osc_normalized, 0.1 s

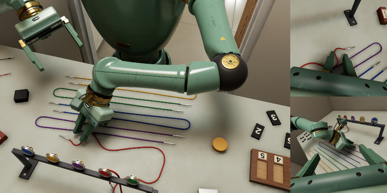R 462 -26 190, 41 80 -45, 85 -51 -13, 110. L 583 75 27, 53 -25 -81, -43 -90 0, 24. Camera 843 385 699, -54 -23 -81, -39 92 0

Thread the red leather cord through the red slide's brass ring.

[0.000, 0.000, 0.000, 0.000, 0.000, 0.000, -1.00, 0.002, -0.001, -0.019, 0.000, 0.000, 0.000, 0.64]
